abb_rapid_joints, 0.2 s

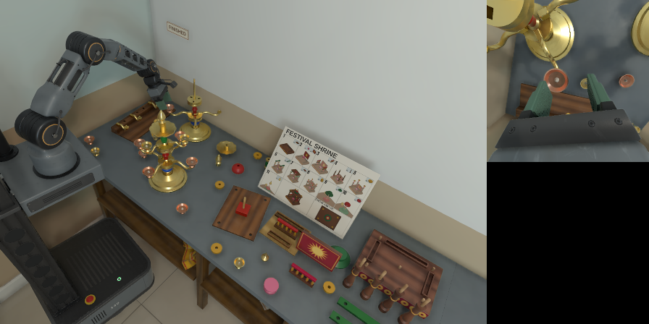R joints -17 46 85 -30 44 -90, 608 98 960, 23 -30 -93, -79 -61 0, 61. Torso joints 575. Base. Camera -99 -1030 1879, 55 46 -70, 71 -70 9
MoveAbsJ [-16.9,46.2,85.1,-30.0,44.4,-89.8], vmax, fine, tool0;
g_MoveTo 60.6;
Set_torso [575.5];
Set_base [0.0,0.0,0.0];

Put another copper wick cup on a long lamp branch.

MoveAbsJ [-17.6,39.5,98.3,-33.7,39.4,-84.3], vmax, fine, tool0;
